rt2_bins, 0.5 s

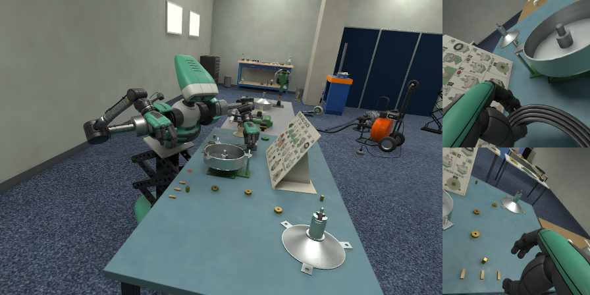R 401 -426 208, 16 9 -98, 99 1 16, 44, tips 15 17 125, 24 76 125, 6 77 125, -10 40 66, -21 39 60. L 499 94 78, 11 -8 -99, -80 59 -13, 19, tips 15 -28 124, 22 -62 125, 5 -62 125, -10 -40 59, -21 -40 54. Base. Camera 1116 -1122 598, -51 78 -37, 82 57 8

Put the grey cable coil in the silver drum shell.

0 128 128 128 128 128 128 138 128 128 128 128 128 128 128 128 128 128 128 128 128 128 128 115 137 194 103 95 132 243 128 127 128 128 128 128 128 128 128 128 127 127 128 126 125 128 128 128
